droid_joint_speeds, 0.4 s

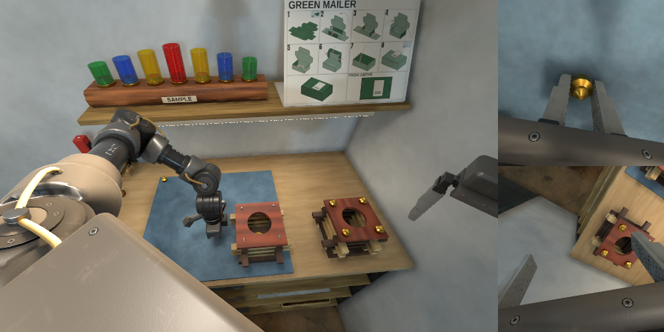R joints 147 20 -125 126 -49 36 -156, 404 -157 468, 0 0 -100, 19 98 0, 110. L joints 70 49 -118 111 -52 -27 93, 360 334 24, 0 0 -100, 80 60 0, 25. Torso joints 924. Base. Head 32 46. Camera 119 42 761, 59 37 -72, 53 -85 0

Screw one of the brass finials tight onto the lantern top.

[0.00, 0.00, 0.00, 0.00, 0.00, 0.00, 0.00, 0.00, 0.03, 0.01, 0.01, 0.03, -0.03, 0.00, 0.03, 0.86, 0.000, 0.000, 0.000, 0.000, 0.00, 0.00]
